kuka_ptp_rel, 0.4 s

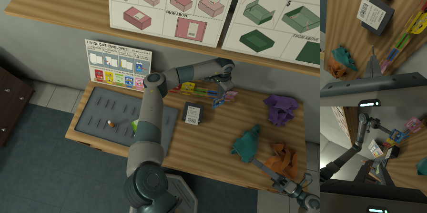R joints 36 30 -47 95 -56 62 -5, 523 29 261, -22 97 -10, 34 -2 -94, 40. L joints 58 50 -55 81 -98 87 12, 665 379 182, 4 -27 -96, 20 94 -26, 0. Torso joints 820. Base. Camera 127 245 1131, 22 28 -93, 81 -59 1

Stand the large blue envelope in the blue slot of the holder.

R: PTP_REL {A1 0.00, A2 0.01, A3 -0.01, A4 0.05, A5 -0.02, A6 -0.03, A7 0.03}
L: PTP_REL {A1 5.29, A2 -3.97, A3 -6.53, A4 -6.24, A5 -7.40, A6 3.26, A7 -24.25}
